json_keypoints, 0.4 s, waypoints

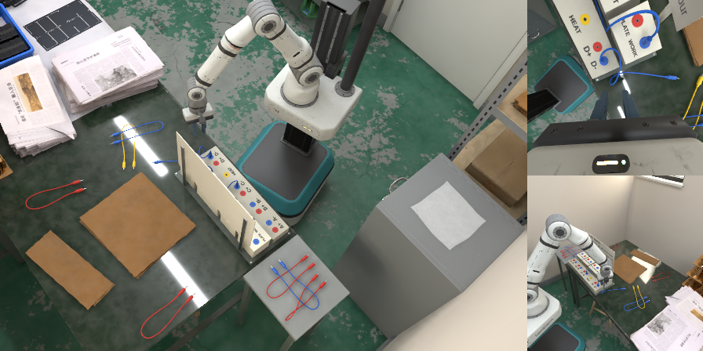R 468 -229 152, 11 14 -98, 81 -59 1, 25. Base. Camera 1410 468 1888, -46 -19 -87, -54 84 10
{"arm": {"points": [454.8, -245.3, 270.0, 449.4, -215.6, 151.7, 485.8, -242.1, 151.9]}, "base": [0.0, 0.0, 0.000]}

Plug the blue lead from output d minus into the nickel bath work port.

{"arm": {"points": [485.6, -259.6, 269.5, 456.5, -274.3, 151.8, 499.0, -289.2, 151.8]}}
